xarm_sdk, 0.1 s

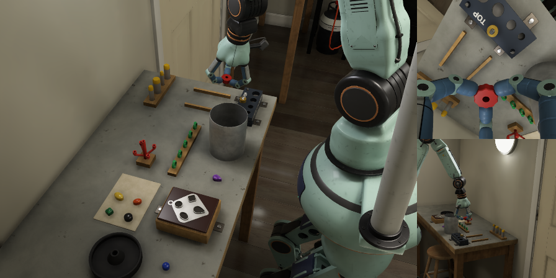R 332 -166 131, 18 -7 -98, -22 97 -11, 24, tips 0 -21 132, 17 9 132, -18 9 132. Base. Camera 91 719 783, 22 -68 -69, -95 -32 1
arm.set_servo_cartesian([332.5, -165.7, 130.6, -173.7, 9.4, -166.3])
arm.set_gripper_position(145)
arm.move_thumb(0.0, -20.6, 131.8)
arm.move_index(17.4, 9.0, 131.6)
arm.move_middle(-17.8, 9.3, 131.7)
base.move(0.0, 0.0, 0.0)

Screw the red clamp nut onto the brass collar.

arm.set_servo_cartesian([301.8, -198.7, 107.4, -177.7, 2.4, -160.7])
arm.set_gripper_position(58)
arm.move_thumb(0.0, -15.9, 129.7)
arm.move_index(9.6, 5.2, 127.6)
arm.move_middle(-10.0, 5.4, 127.8)
